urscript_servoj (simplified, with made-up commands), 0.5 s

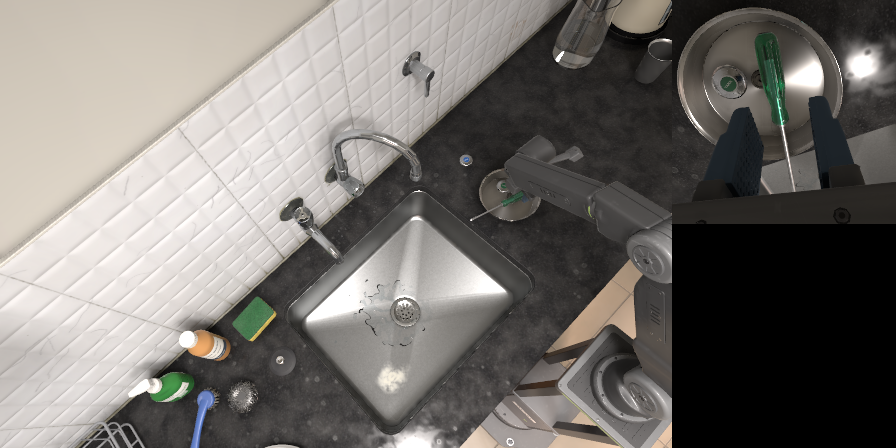R joints 16 30 99 -12 51 96, 420 -199 959, -4 -15 -99, -97 25 0, 35. Camera 290 356 1914, 37 -17 -91, -67 -73 -14
servoj([0.2790, 0.5274, 1.7259, -0.2009, 0.8924, 1.6677])
rq_move(161)

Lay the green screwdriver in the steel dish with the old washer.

servoj([0.2732, 0.3572, 1.7557, -0.1803, 1.0344, 1.6383])
rq_move(0)
